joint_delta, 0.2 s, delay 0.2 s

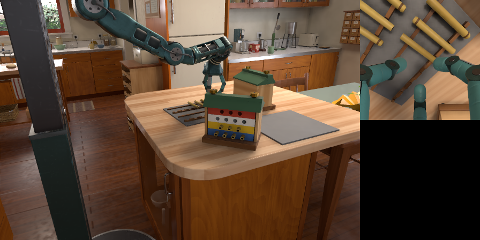R joints -5 51 48 41 -102 90, 617 114 1026, 0 0 -100, 21 -98 0, 43, tips 0 -30 153, 26 15 152, -26 15 153. Torso joints 798. Base. Camera -23 -971 1377, 36 86 -37, 92 -40 -3

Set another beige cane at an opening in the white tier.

R500503506501493506501t500500500i499500500m500500500 T455 B500500500
